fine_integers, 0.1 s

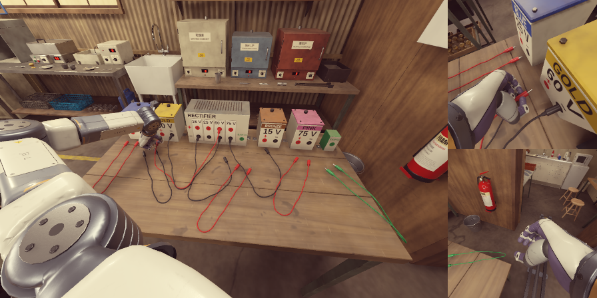R 525 -289 302, 42 28 -86, 55 -84 0, 22, tips 15 29 124, 21 65 126, 4 65 125, -12 66 122, -28 68 109. L 405 693 32, 46 -2 -89, 50 -82 28, 0, tips 18 -37 106, 18 -59 108, 6 -45 62, -10 -43 55, -22 -42 51. Base. Head 39 41. Camera 116 53 547, 59 47 -66, 62 -78 0
52524,-28883,30226,-27709,-8274,-7524,2156,1507,2869,12435,2099,6520,12575,407,6531,12501,-1243,6624,12179,-2751,6785,10919,40515,69295,3172,27762,8594,6617,1,1802,-3714,10588,1813,-5940,10793,616,-4489,6247,-1014,-4286,5541,-2191,-4159,5071,0,0,0,6743,7195

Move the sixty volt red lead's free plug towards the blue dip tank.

52522,-28876,30229,-27709,-8276,-7524,2139,1503,2842,12440,2096,6510,12600,409,6482,12546,-1246,6637,12181,-2744,6769,10917,39283,69255,4165,28044,8587,6649,53,1802,-4314,10288,1928,-5296,10468,616,-4441,6284,-1075,-4341,5546,-2127,-4084,5110,-2,-2,1,6746,7201
